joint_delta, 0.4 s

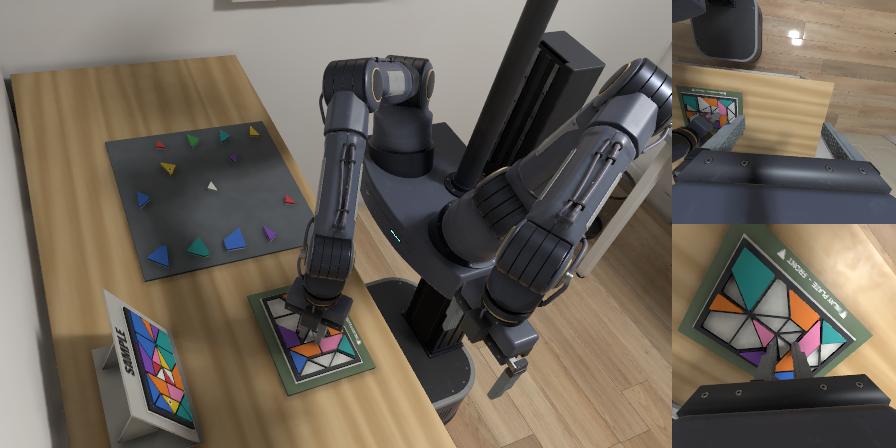R joints -40 78 10 59 -28 61 18, 445 216 31, 0 0 -100, -69 73 0, 21. L joints 10 1 -22 95 -17 74 -28, 330 462 272, 0 0 -100, 0 100 0, 110. Torso joints 535. Base. Camera 825 749 1000, -40 -57 -71, -89 42 16

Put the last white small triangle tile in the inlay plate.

R534434505580488487445509 L500500500500500500501500 B500500500
